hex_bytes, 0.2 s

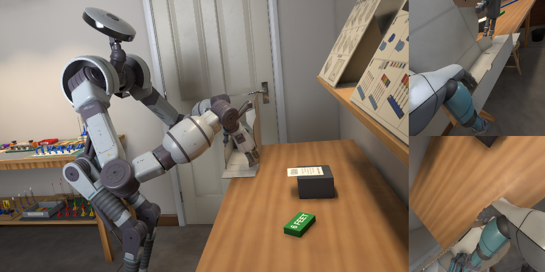R 141 376 1389, 20 30 93, 26 90 -35, 119, tips 21 -14 152, 30 130 153, 6 131 154. L 98 467 1666, -9 100 -1, -68 -5 73, 99, tips 21 2 153, 30 -118 155, 6 -119 155. Base. Camera 495, -3 23 97, 99 13 0

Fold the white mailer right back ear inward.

6EF72E9127BD8E785700080080080080080080080080080080080080080080080017D80080080080080080080080D7FC800800800
